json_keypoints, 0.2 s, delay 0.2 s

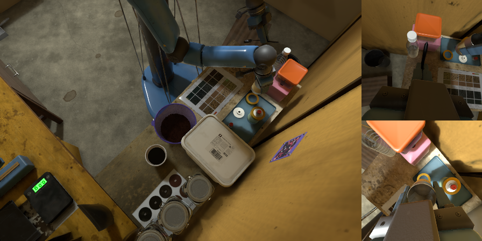R 517 49 159, 17 26 -95, 85 -53 1, 57. L 391 217 199, 64 0 -77, 0 -100 0, 6. Base. Camera 575 -515 952, -23 24 -94, 72 70 0
{"right": {"points": [496.0, 17.5, 272.9, 483.8, 69.4, 158.6, 549.3, 28.5, 159.1]}, "left": {"points": [313.7, 216.4, 291.2, 391.1, 203.6, 199.4, 390.9, 229.7, 199.4]}, "base": [0.0, 0.0, 0.000]}

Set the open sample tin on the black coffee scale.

{"right": {"points": [399.4, -44.5, 293.3, 390.3, 5.1, 179.3, 447.5, -30.5, 179.2]}, "left": {"points": [313.6, 215.9, 291.5, 390.9, 206.2, 199.6, 390.8, 226.2, 199.6]}, "base": [0.0, -0.1, 0.000]}
